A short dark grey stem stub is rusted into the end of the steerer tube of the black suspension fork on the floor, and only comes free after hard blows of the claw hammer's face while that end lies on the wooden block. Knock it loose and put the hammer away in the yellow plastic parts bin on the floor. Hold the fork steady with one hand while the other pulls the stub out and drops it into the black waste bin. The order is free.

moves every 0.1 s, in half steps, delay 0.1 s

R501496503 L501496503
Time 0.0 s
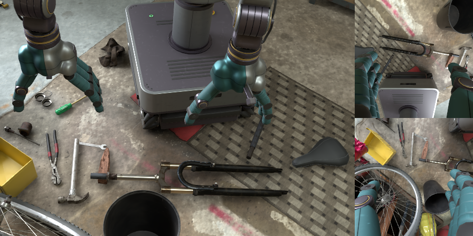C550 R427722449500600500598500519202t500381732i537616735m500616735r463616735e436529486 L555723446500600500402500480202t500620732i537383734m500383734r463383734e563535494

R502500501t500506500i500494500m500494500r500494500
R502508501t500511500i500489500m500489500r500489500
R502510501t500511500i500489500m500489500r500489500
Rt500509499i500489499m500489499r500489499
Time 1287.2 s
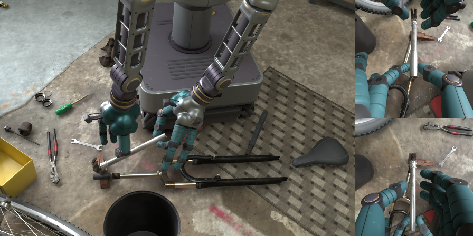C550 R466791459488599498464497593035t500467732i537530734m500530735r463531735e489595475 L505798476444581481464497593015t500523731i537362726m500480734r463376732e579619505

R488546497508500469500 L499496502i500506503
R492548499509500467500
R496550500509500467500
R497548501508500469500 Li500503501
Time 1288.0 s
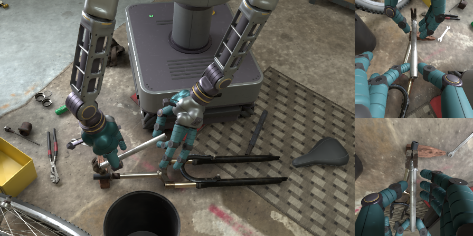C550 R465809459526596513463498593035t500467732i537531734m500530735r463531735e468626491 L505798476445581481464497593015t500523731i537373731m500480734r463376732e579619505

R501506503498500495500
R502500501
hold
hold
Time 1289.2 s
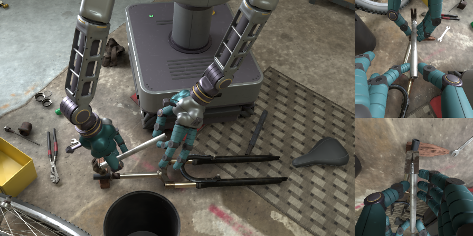C550 R466812459531594512463500593021t500473732i537523734m500522735r463521735e465632496 L505798476445581481464497593015t500523731i537376732m500480734r463376732e579619505

Rt500499500i500495500m500495500r500499500
Rt500507498i500498499m500497499r500496498
Rt500516495i500496498m500496498r500494497 Lt500492497m500514495
Rt500522492i500494497m500493497r500491496 Lt500490496m500516493
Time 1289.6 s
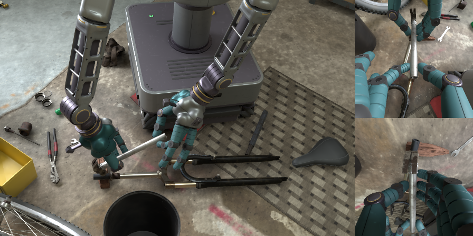C550 R465812459531594513463500593018t500472732i537519735m500519735r463518735e465632496 L505798476445581481464497593015t500523731i537376732m500480734r463376732e579619505

Rt500519492i500492496m500492496 Lt500491497m500515494
Rt500519492i500490496m500490496r500489496 Lt500493498m500512496
Rt500518493 Lm500511496
Lt500493497
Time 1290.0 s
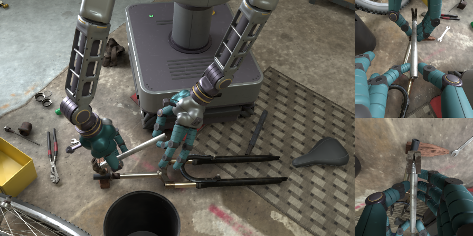C550 R466812459531594513463500593015t500476731i537521734m500520734r463518735e465633497 L505798476444581481464497593015t500524731i537376732m500480734r463376732e579619505

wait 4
R500492500
hold
hold
R498492499 Lt500496499m500506498
Lt500501500m500501500
Lm500499500
R500492500 Lt500502500m500498500
Lt500502500m500498500
Lt500503500m500497500
Lm500497500
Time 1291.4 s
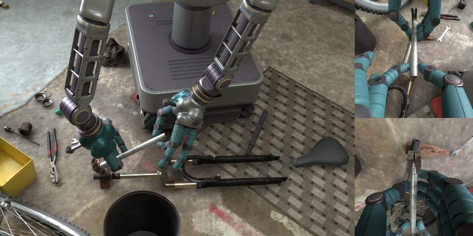C550 R465812459531594513463500593015t500476731i537521734m500520734r463518735e465633497 L505798476444581481464497593020t500526732i537376732m500478734r463376732e579619505

Lt500502500i500488495m500496500r500488494
Lt500502500i500475486r500475486
Li500474485r500469481
L500494500500500494500i500477485m500499500r500476484
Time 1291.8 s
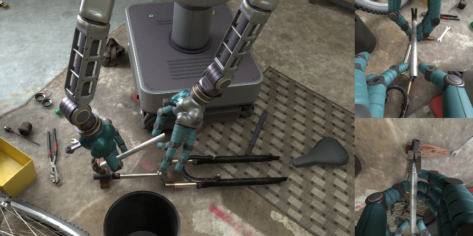C550 R465812459531594513463500593015t500476731i537521734m500520734r463518735e465633497 L505798476444581481464497593027t500529732i537360724m500474734r463360724e579619505

L496494498505500483500i500484488r500484488
L493492497510500471500i500488490r500490492
L490490498511500468500i500492494
L491490501510502465500i500495496
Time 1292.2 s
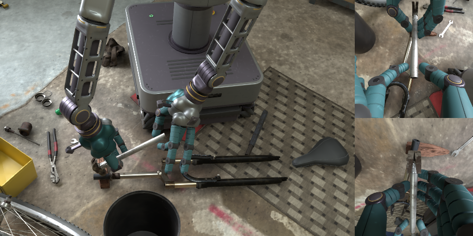C550 R465812459531594513463500593015t500476731i537521734m500520734r463518735e465633497 L504798475455588485463498593028t500529732i537340709m500473734r463338709e572615503

L494490500510502465500r500498498
L492492499510502465500
L493492497510500465500r500499499
L494492500507500473500
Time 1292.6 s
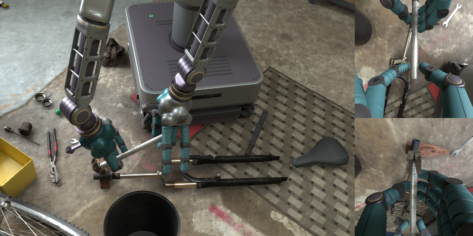C550 R465812459531594513463500593015t500476731i537521734m500520734r463518735e465632496 L504797476476597492464499593028t500529732i537336707m500473734r463336707e555607503

hold
L500496500500502496500
hold
Lt500495500m500505500
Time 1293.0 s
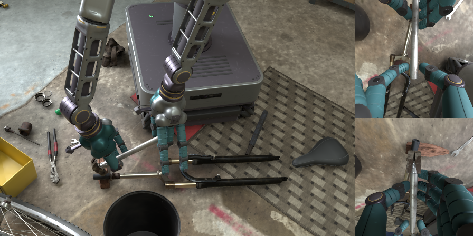C550 R465812459531594513463500593015t500476731i537521734m500520734r463518735e465632496 L504797475486599494464500593028t500529732i537336707m500473734r463336706e550607505

hold
Lm500505500
Lt500496500m500505500
Lt500496500m500505500
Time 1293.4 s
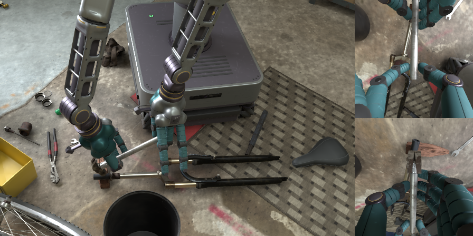C550 R465812459531594513463500593015t500476731i537521734m500520734r463518735e465632496 L504797475485599494464500593018t500525732i537336707m500478735r463336706e549607505

Lt500501500m500501500
Lt500494498i500504503m500510496r500504504
Lt500487495i500510508m500521491r500510508
Lt500481492i500510508m500528487r500510508
Li500510508r500510508
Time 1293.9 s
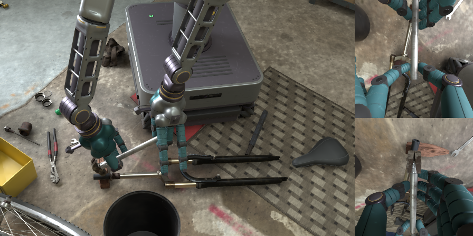C550 R465812459531594513463500593015t500476731i537521734m500520734r463518735e465632496 L504797475485599494464500593014t500523732i537342712m500481734r463342712e549607505

Lt500481493i500510507m500527488r500510507
Lt500482493i500510507r500510507
Li500511507r500511507
Li500511507r500511507
